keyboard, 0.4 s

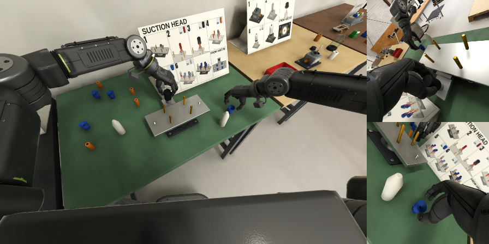R 215 457 388, 0 100 0, -72 0 69, 41, tips 13 12 104, 20 66 106, 5 67 105, -8 34 55, -18 33 50. L -69 415 416, -3 100 0, -100 -3 5, 23, tips 14 -22 104, 21 -58 106, 6 -58 105, -8 -34 49, -17 -33 44. Base. Camera 508, 0 84 55, 100 0 0

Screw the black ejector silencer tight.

R> f1 w1 L> w1 e15 l1 z3 thumb 5 8 2 index 2 -7 2 middle 0 -8 2 ring 0 1 1 little 0 1 1
